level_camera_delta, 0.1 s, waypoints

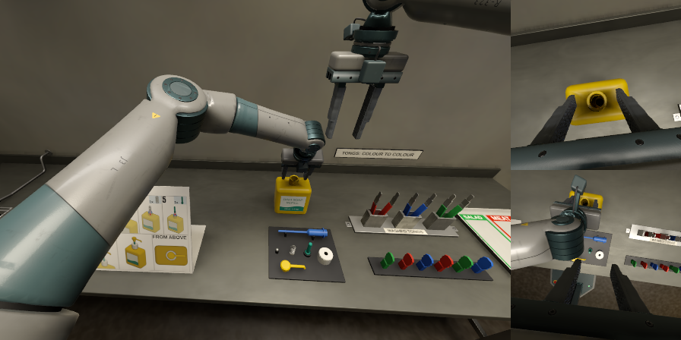R 213 220 418, 0 100 0, 100 0 -4, 55. L 153 492 572, 2 91 42, 100 0 -5, 75. Base. Camera 681, 0 63 78, 100 0 0

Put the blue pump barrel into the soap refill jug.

R519556498496527505500 L454413503500500500500 B500500500
